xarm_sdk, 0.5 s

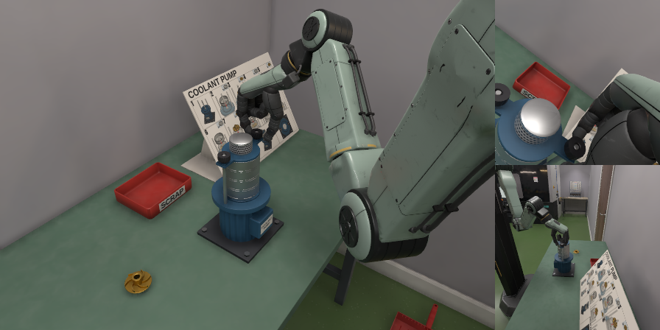R 515 -244 266, 0 0 -100, 100 7 0, 17, tips 20 31 148, 20 83 150, 8 52 84, -13 48 76. Camera 85 327 678, 51 -63 -58, -77 -63 1
arm.set_servo_cartesian([515.0, -243.6, 265.8, -180.0, -0.2, 93.7])
arm.set_gripper_position(128)
arm.move_thumb(19.8, 31.1, 148.1)
arm.move_index(20.3, 82.8, 150.5)
arm.move_middle(8.3, 52.4, 83.6)
arm.move_ring(-13.0, 48.1, 75.6)

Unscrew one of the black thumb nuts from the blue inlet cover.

arm.set_servo_cartesian([535.9, -229.0, 265.1, -180.0, -0.1, 93.6])
arm.set_gripper_position(121)
arm.move_thumb(19.4, 30.8, 148.2)
arm.move_index(20.2, 79.5, 149.1)
arm.move_middle(8.3, 52.5, 87.5)
arm.move_ring(-13.1, 48.2, 77.7)
